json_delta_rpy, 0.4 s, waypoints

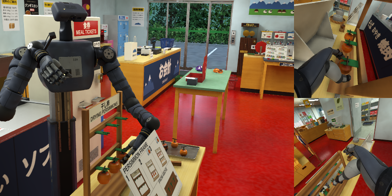R 482 -132 522, 44 65 -62, 86 -51 8, 96, tips 15 -12 123, 21 106 124, 4 106 125, -13 107 122, -28 104 102. L 538 115 124, -36 -63 -69, -91 40 10, 65, tips 16 -7 124, 24 -86 125, 6 -87 125, -10 -42 58, -22 -40 52. Base. Camera 1726 -491 771, -82 50 -25, 51 86 3

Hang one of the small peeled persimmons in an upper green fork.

{"right": {"position": {"x": 0.1, "y": -0.1, "z": 0.0}}, "left": {"position": {"x": 0.4, "y": 4.0, "z": 1.8}, "grip": 0.70, "thumb": {"thumb_x": 0.1, "thumb_y": 1.6, "thumb_z": 0.0}, "index": {"index_x": 0.0, "index_y": -1.5, "index_z": 0.0}, "middle": {"middle_x": 0.0, "middle_y": -1.6, "middle_z": 0.0}, "ring": {"ring_x": 0.0, "ring_y": 0.6, "ring_z": 6.0}, "little": {"little_x": 1.0, "little_y": 1.0, "little_z": 5.3}}}
